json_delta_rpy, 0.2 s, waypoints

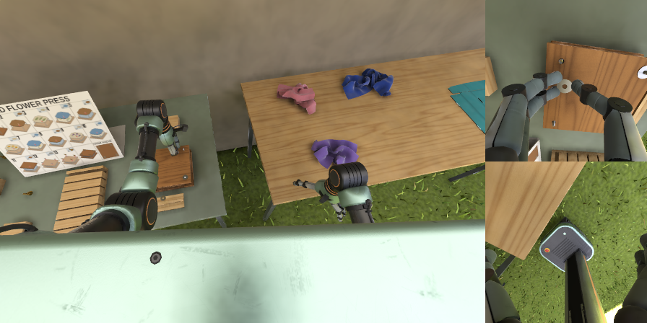R 301 -285 95, 0 -1 -100, -67 -74 1, 126, tips 0 -98 130, 12 96 133, -12 96 132. L 541 267 90, -1 0 -100, -97 -23 1, 13, tips 0 16 144, 12 -13 145, -12 -16 146. Base. Camera 116 -3 803, 45 -1 -89, -3 -100 0

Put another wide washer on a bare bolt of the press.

{"right": {"position": {"x": -0.3, "y": 0.3, "z": 0.1}, "index": {"index_x": 0.0, "index_y": 1.1, "index_z": -0.8}, "middle": {"middle_x": 0.0, "middle_y": 1.1, "middle_z": -0.8}}, "left": {"position": {"x": 5.3, "y": -2.4, "z": -6.1}, "rotation": {"roll": 0.0, "pitch": -0.5, "yaw": 0.3}, "grip": 0.00, "thumb": {"thumb_x": 0.0, "thumb_y": -5.8, "thumb_z": -2.0}, "index": {"index_x": 0.0, "index_y": 3.2, "index_z": -1.0}, "middle": {"middle_x": 0.0, "middle_y": 6.2, "middle_z": -1.3}}, "base": {"forward": 0.1, "left": -0.1, "turn_left": 0.0}}
